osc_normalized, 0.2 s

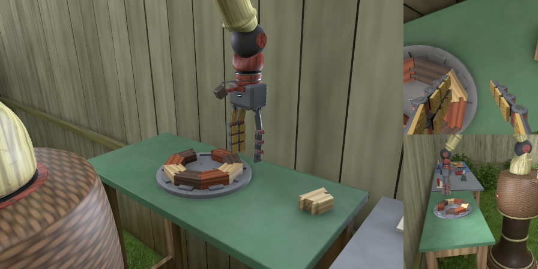R 610 -23 102, 0 1 -100, -27 -96 -1, 68. Base. Camera -9 -478 416, 67 67 -33, 70 -72 -5

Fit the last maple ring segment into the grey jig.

[0.021, -0.345, 0.000, 0.002, 0.000, -0.034, -0.03, 0.000, 0.000, 0.000]
